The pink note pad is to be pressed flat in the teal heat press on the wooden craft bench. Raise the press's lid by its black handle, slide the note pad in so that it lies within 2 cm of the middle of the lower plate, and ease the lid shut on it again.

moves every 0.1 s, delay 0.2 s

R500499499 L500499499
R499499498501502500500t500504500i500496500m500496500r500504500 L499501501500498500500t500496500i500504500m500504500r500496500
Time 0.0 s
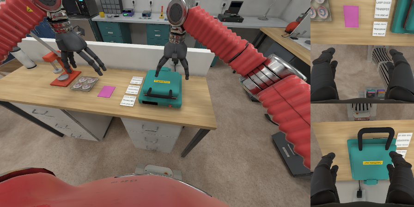C551 R520579359500600500401500515126t518426647i518574647m482574647r482426647e579547309 L422569353500600500599500485126t518574647i518426647m482426647r482574647e372545298

R498499496502505501500t500507500i500493500m500493500r500507500e507499498 L498503504500495500500t500495500i500505500m500505500r500495500
R497500494503509502500t500510500i500490500m500490500r500510500e511498498 L497508508500491500500t500495500i500505500m500505500r500495500e500496499
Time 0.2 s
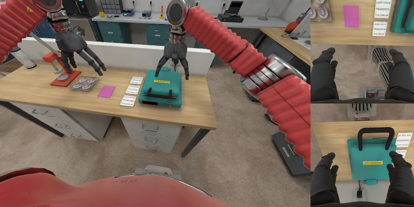C551 R520579359500600500401500515126t518426647i518574647m482574647r482426647e579548309 L422569353500600500599500485126t518574647i518426647m482426647r482574647e372545298

R496502492504513503500t500510500i500490500m500490500r500510500e514496497 L496512512500487500500t500497501i500505502m500505502r500495502e499493499
R494503490505516504500t500509500i500489500m500489500r500511500e516494496 L494515515501484500500t500488503i500518504m500518504r500482504e499494500
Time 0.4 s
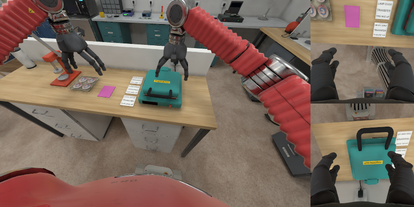C551 R519579359499600502402499520121t518431647i518568647m482568647r482432647e579547309 L421571355500600500599500490124t518570647i518430647m482430647r482570647e373545298

R493503489505517504500t500507500i500489500m500489500r500511500e517489496 L494517517501483500500t500499500i500501500m500501500r500499500e502498502
R493503488505518504500t500505500i500489500m500489500r500511500e515492496 L494518517500482500500t500495501i500510501m500510501r500490501
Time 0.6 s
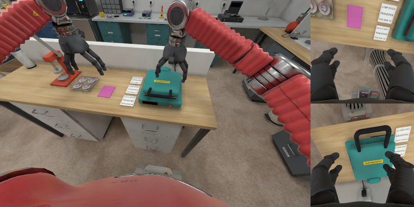C551 R518580357497600505404496529108t518438647i518562647m482562647r482438647e582547308 L420574358500600499600500500120t518568647i518432648m482432648r482568648e372543298

R493503489505519505500t500505500i500489500m500489500r500511500e512500496 L494518518500481500500t500506498i500491497m500491497r500509497
R494504489505519505500t500506500i500489500m500489500r500511500 L493518518501481500500
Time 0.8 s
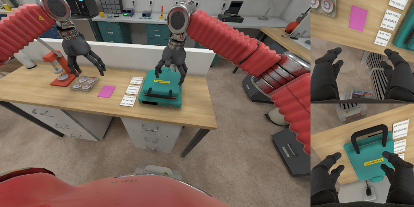C551 R517581355496599509409492541097t518442647i518555647m482555647r482445647e586545308 L419578362500600500599500512108t518563648i518440649m482440649r482560649e372543298

R493503489506518505500t500507500i500489500m500489500r500511500 L494518518501482500500
R493503488506518504500t500508500i500489500m500489500r500511500 L494519518501481500500
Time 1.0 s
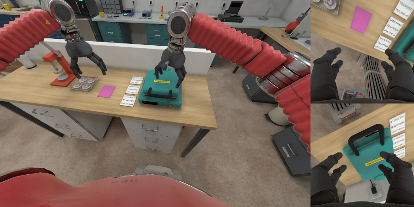C551 R516582354494599513414488550090t518444647i518551647m482551647r482449647e588544307 L418581364500600499597500523108t518564648i518440649m482440649r482560649e374544299

R493503489505518504500t500509500i500489500m500489500r500511500 L494517518501481500500
R492504489505518504500t500509500i500488500m500488500r500512500 L493518518500482501500
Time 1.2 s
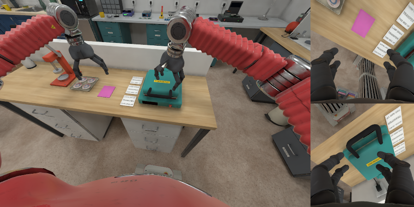C551 R514583351493598519424482563077t518450647i518543647m482543647r482457647e590546306 L416586369500600500592500539119t518568647i518433647m482433647r482567647e375545301

R492503489506518504500t500509500i500488500m500488500r500512500 L494519517500482500500
R493503488506518504500t500509500i500494500m500494500r500506500 L494520516501481500500
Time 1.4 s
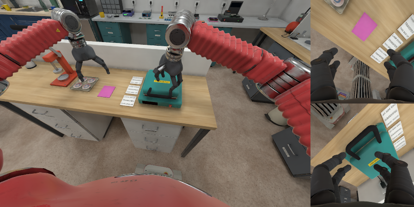C551 R513584350493597523431479569068t518454647i518538647m482538647r482462647e590548306 L415589372500600500587500548119t518568647i518433647m482433647r482567647e376547302

R493503488505518504500t500510500i500495500m500495500r500505500 L495521515501481500500
R492504488505519504500t500510500 L495524514500481501500
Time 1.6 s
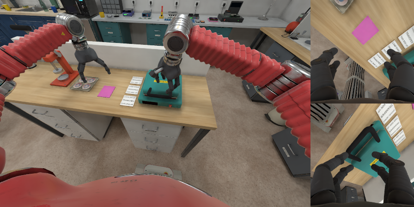C551 R511585347493595529444472578053t518461647i518530647m482530647r482470647e590549306 L414594377500600499578500562120t518568647i518432647m482432647r482568647e378548304

R492504489506519504500t500503499i500494498m500494498r500506498 L495526514500482501500
R493504489506518504500t500510497i500483495m500483495r500517495e495506501 L495528512501482500500
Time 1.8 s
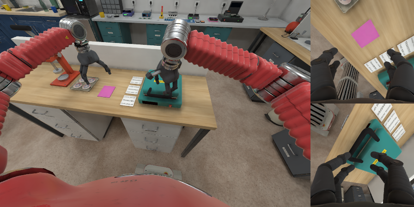C551 R510586346494595532453469582047t518465647i518528647m482528647r482472647e590551306 L413598380500600500571500570120t518568647i518432647m482432647r482568647e380550305

R493504488506518504500t500503500i500500499m500500499r500500499e494495503 L496530510501481500500
R492503489506518504500t500505499i500497499m500497499r500503499e493490504 L497531508501481500500
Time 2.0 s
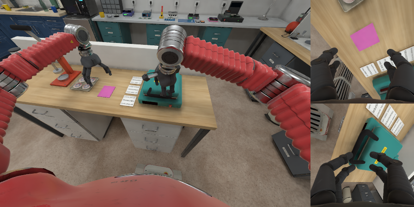C551 R508587343496593537465464587040t518470647i518526647m482526647r482474647e588552306 L412603383500600499561501579120t518568647i518432647m482432647r482568647e382552307

R492503489506519504500t500499501i500509502m500509502r500491502e491486505 L498536507501481500500
R493503490505518504500e491490504 L498536505501482500500
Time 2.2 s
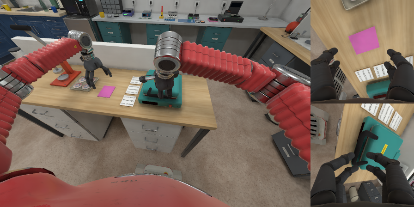C551 R507588341499591542481458589029t518474646i518519645m482519645r482481645e587552306 L411612386500600499547500588120t518568647i518432647m482432647r482568647e384554308

R493503490504516504500t500499501e489491504 L498535504500483500500
R494502492504513503500i500502501m500502501r500498501e489490504 L498529503500485500500
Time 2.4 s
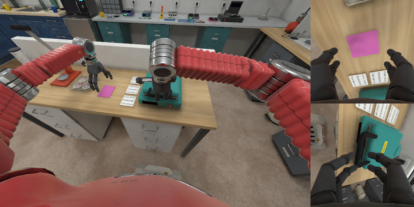C551 R505589339503589546495454589032t518475646i518522645m482522645r482478645e585549307 L410620387500600500534500594120t518568647i518432647m482432647r482568647e386557308

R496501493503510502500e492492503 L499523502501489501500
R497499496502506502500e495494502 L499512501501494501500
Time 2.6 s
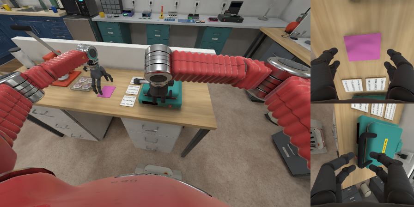C551 R504590337505588548506452587036t518474646i518526646m482526646r482474646e583548308 L410627388500600499523501597120t518568647i518432647m482432647r482568647e388560309

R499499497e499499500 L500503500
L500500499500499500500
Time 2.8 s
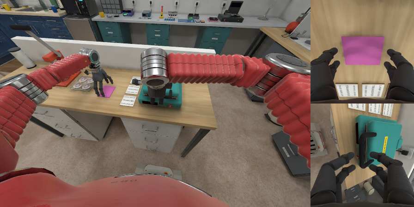C551 R503590336507587549512450586036t518474647i518526647m482526647r482474647e581546309 L410632389500600500516500599120t518568647i518432647m482432647r482568647e389563309

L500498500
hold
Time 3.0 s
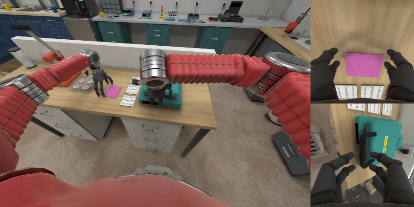C551 R503590336507586550513450585036t518474647i518526647m482526647r482474647e580545309 L410632389500600500515500599120t518568647i518432647m482432647r482568647e390563310

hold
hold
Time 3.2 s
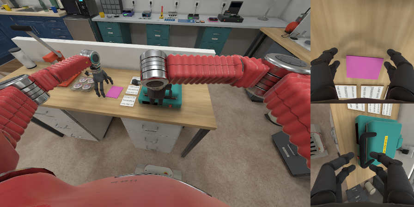C551 R503591336507586550513450585036t518474647i518526647m482526647r482474647e580546309 L410633389500600500514500599120t518568647i518432647m482432647r482568647e390563310

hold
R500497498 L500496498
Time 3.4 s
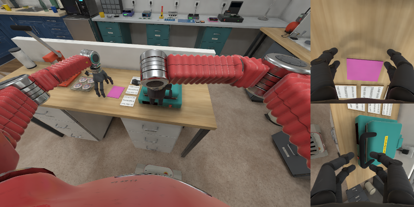C551 R503591336507587550513450586036t518474647i518526647m482526647r482474647e580546309 L410633389500600500514500599120t518568647i518432647m482432647r482568647e390563310

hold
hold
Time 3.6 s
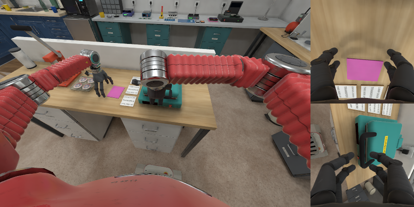C551 R503591336507587550513450586036t518474647i518526647m482526647r482474647e580546309 L410632389500600500515500599120t518568647i518432647m482432647r482568647e390563310

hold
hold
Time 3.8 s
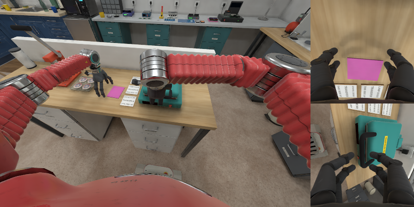C551 R503590336507587550513450586036t518474647i518526647m482526647r482474647e580545309 L410632389500600500515500599120t518568647i518432647m482432647r482568647e390563310

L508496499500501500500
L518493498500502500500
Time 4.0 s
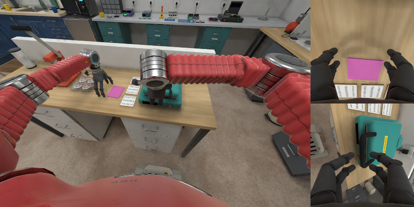C551 R503590336507587550513450586036t518474647i518526647m482526647r482474647e580545309 L410632389500600500515500599120t518568647i518432647m482432647r482568647e390563310

L529493498500504500500
L533497498500505500500
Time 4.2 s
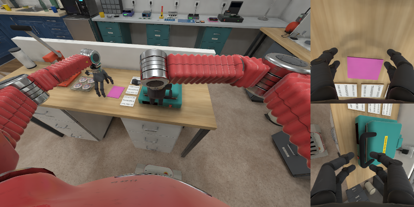C551 R503590336507587550513450586036t518474647i518526647m482526647r482474647e581545309 L412631388500600500515500599120t518568647i518432647m482432647r482568647e390563310

L530501498500504500500
L521503498500503500500
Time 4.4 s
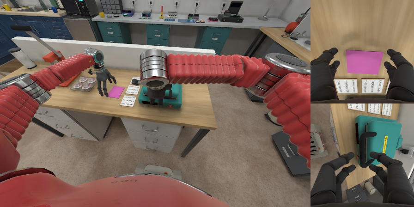C551 R503590336507587550513450586036t518474647i518526647m482526647r482474647e580545309 L418630388500600500518500598120t518568647i518432647m482432647r482568647e391563311

R500499499 L510502499
L503499499
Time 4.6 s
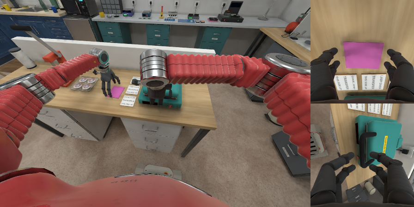C551 R503590336507587550513450586036t518474647i518526647m482526647r482474647e580545309 L423631388499600500521500598120t518568647i518432647m482432647r482568647e393564312

L500498499
hold
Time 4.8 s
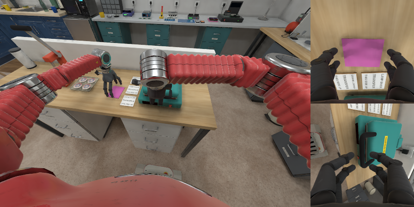C551 R503590336507587550513450586036t518474647i518526647m482526647r482474647e580545309 L426632388499600500522500598120t518568647i518432647m482432647r482568647e395564313

R500499500 L500499499
R501504502 L501503499
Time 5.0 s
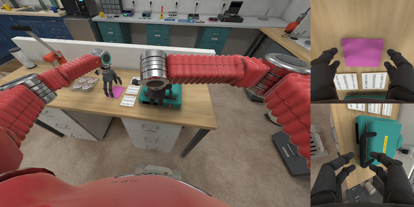C551 R503590336507587550513450586036t518474647i518526647m482526647r482474647e581546309 L426632388500600500522500598120t518568647i518432647m482432647r482568647e395564312

R501510506 L501508499
R502518509 L502511500
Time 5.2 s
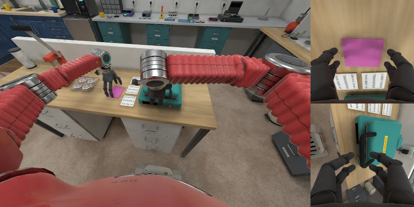C551 R503590336507587550513450586036t518474647i518526647m482526647r482474647e581546309 L426632388500600500522500598120t518568647i518432647m482432647r482568647e395564313

R502522512t500502500i500498500m500498500r500502500 L502509500t500497500i500502500m500502500r500498500
R502523513t500505500i500495500m500495500r500505500 L501505499t500494500i500505500m500505500r500495500
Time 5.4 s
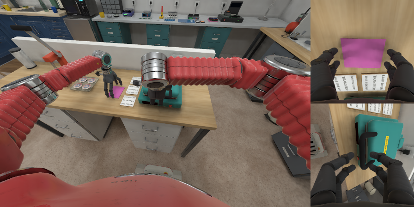C551 R503593338507587550513450586036t518474647i518526647m482526647r482474647e581547309 L426634388500600500522500598120t518568647i518432647m482432647r482568647e395565313

R502522512t500505500
R501518510t500505500i500495500m500495500r500505500 Li500504500m500505500r500496500
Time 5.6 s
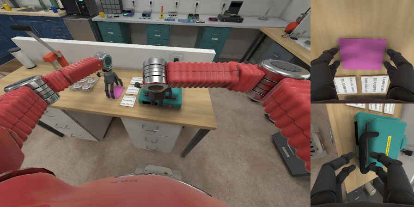C551 R504599341507587549513450586035t518475647i518525647m482525647r482475647e581549308 L426636388500600500522500598117t518566647i518433647m482433647r482567647e396566313

R501513507t500505500i500495500m500495500r500505500e499503500 Lt500498500i500504500m500504500r500496500
R500506503t500505500i500495500m500495500r500505500 Li500505500m500505500r500495500
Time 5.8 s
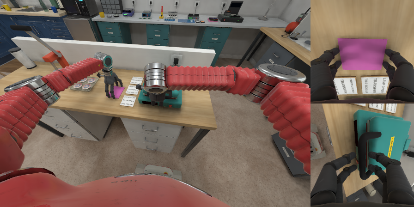C551 R504603343507587549513450586028t518478647i518522647m482522647r482478647e582552308 L426636388500600500522500598110t518563647i518437647m482437647r482563647e396566313

R500500500t500505500i500495500m500495500r500505500 Lt500498500i500501500m500499500r500500499
R500499499500500500500t500505500i500495500m500495500r500505500 Lt500500501i500503501m500503501r500497501
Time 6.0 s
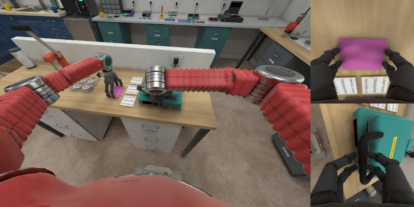C551 R504606344507587549513450586024t518480647i518520647m482520647r482480647e582553308 L426636388500600500522500598108t518562647i518438647m482438647r482562647e396566313

Rt500505500i500495500m500495500r500505500 Lt500495501i500510501m500510501r500490501
R500499499t500505500i500495500m500495500r500505500 Lt500494501i500511501m500512501r500489502
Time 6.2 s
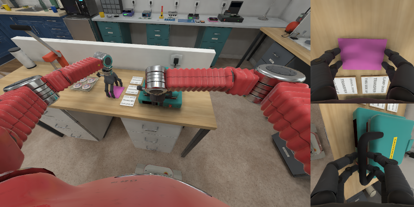C551 R504606345507587550513450586016t518484647i518516647m482516647r482484647e582552308 L426636388500600500522500598106t518561647i518439647m482439647r482561646e396566313

Rt500505500i500495500m500495500r500505500
Rt500505500i500495500m500495500r500505500 Lt500494500i500509501m500509501r500491501
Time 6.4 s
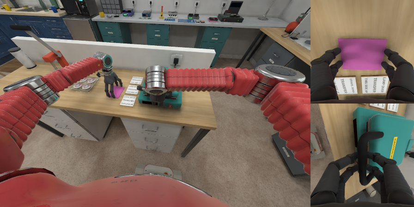C551 R504606345507587550513450586010t518487647i518514647m482514647r482486647e582552308 L426636388500600500522500598102t518560647i518443647m482442647r482558647e396566313

Rt500505500i500495500m500495500r500505500 Lt500494500i500510500m500510500r500490500
Rt500505500i500495500m500495500r500505500 Lt500494500i500511500m500511500r500488500
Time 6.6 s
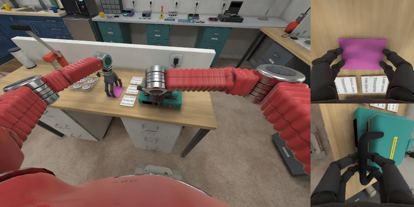C551 R505606345507587550513450586005t518490647i518511647m482511647r482489647e582552308 L426635388500600500522500598095t518557648i518446647m482446647r482555647e396566313

Rt500501499i500498499m500498499r500502499 Lt500495500i500512500m500513500r500487500
Rt500505498i500492497m500492497r500508497
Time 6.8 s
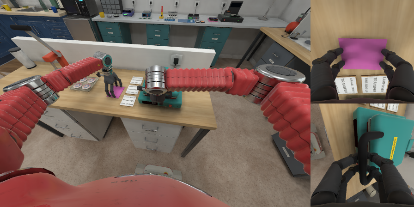C551 R505606345507587550513450586000t518493647i518508647m482508647r482492647e582552308 L426635388500600500522500598092t518554647i518446647m482446647r482555647e396566313

Rm500493497r500507497
R500495500i500494498m500494498r500506498 L500498500
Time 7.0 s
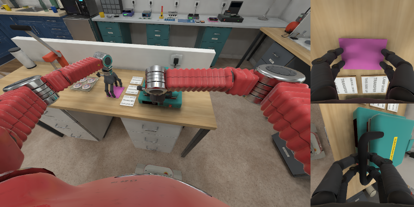C551 R505606345507587550513450586000t518494647i518508647m482507647r482493647e582552308 L426636388500600500522500598091t518554647i518446647m482446647r482555647e396566313

R500490500 L501494500
R500484501 L503488499
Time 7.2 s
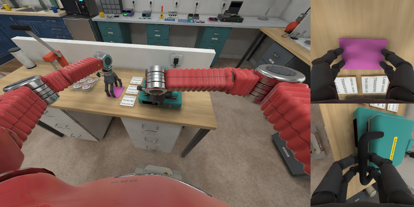C551 R505606345507587550513450586000t518494646i518507647m482506646r482494646e582552308 L426636388500600500522500598091t518554647i518446647m482447647r482556647e396566313

R500479501t500509496i500491496m500490496r500510496 L507481497
R500470503t500514493i500488494m500487493r500514493 L511478496
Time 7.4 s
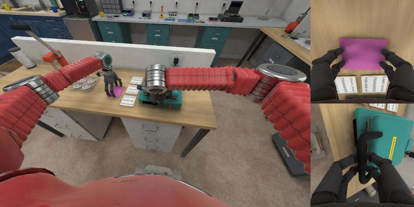C551 R505605345508587549513450586000t518492648i518505646m482506646r482494647e582552308 L427634388500600500522500598091t518554647i518447647m482447647r482556647e396566312

R500458506m500489494r500517491 L513477495
R501444510502500501500r500519491 L515478495500499500500
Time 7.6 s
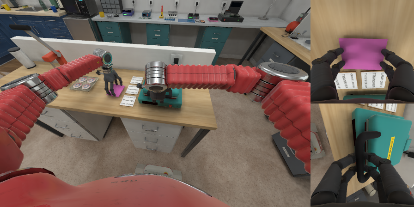C551 R505603345508587549512451586000t519487650i518503645m482503646r482490648e582551307 L428631387500600500522500598091t518554647i518447647m482447647r482556647e395564312

R501429509e500466502 L517481493
R501432513502500500500e497463502 L520483492
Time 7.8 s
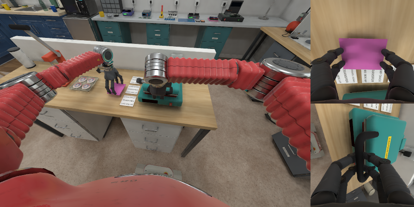C551 R505598347508587549513450586000t519487649i518502645m482503645r482490648e582548307 L430628387500600500522500598091t518554647i518447647m482447647r482556647e395563312

R502438517502500500500e496465501 L520484491501499500500
R505453528501500500500r500515493e496472500 L521488494
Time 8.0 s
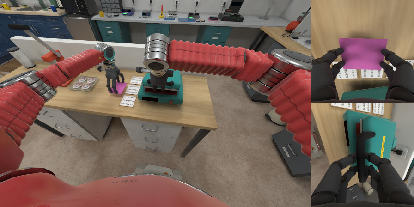C551 R505582351507586551513449585000t518490648i518502645m482504645r482493647e582543308 L435624386499600499521501598091t518554647i518447647m482447647r482556647e395562313

R506451535501500500500 L521490496500499500500
R507454537502500500500 L521488495499499500500
